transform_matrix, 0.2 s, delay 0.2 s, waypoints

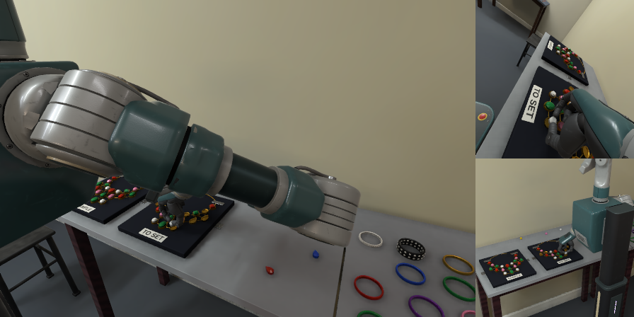R 324 15 37, 0 0 -100, 26 97 0, 5, tips 18 32 107, 19 58 109, 7 45 63, -10 43 56, -22 41 51. Base. Camera -107 -435 491, 82 43 -39, 45 -89 -3
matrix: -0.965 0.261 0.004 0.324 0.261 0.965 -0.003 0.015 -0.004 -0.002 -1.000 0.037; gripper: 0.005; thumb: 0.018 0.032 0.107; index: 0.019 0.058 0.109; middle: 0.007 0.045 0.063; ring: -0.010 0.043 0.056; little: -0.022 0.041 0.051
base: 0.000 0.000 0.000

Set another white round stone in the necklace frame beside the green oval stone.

matrix: -0.965 0.261 0.002 0.324 0.261 0.965 -0.002 0.015 -0.003 -0.001 -1.000 0.034; gripper: 0.001; thumb: 0.018 0.039 0.104; index: 0.019 0.050 0.105; little: -0.021 0.041 0.051
base: 0.000 0.000 0.001
